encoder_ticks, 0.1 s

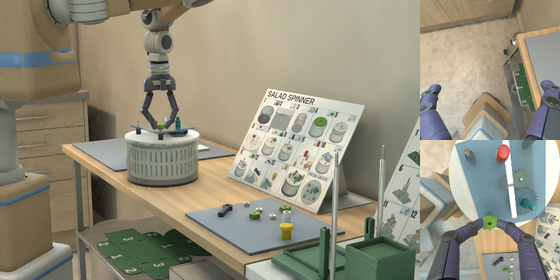R joints 102 38 -118 109 -67 2 -155, 364 -283 183, 0 0 -100, 69 -72 0, 19, tips 0 -18 146, 0 17 146. L joints 115 17 -126 116 -75 -9 -44, 419 273 251, 34 31 -89, 67 -74 0, 126, tips 0 95 133, 0 -94 134. Torso joints 634. Base. Camera -1197 -1069 500, 91 37 -21, 37 -93 -1
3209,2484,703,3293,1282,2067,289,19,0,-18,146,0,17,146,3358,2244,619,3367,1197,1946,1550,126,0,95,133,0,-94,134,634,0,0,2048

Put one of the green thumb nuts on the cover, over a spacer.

3193,2488,727,3289,1262,2061,489,4,0,-2,139,0,-7,135,3358,2243,619,3366,1197,1946,1550,126,0,95,133,0,-95,133,634,0,0,2048
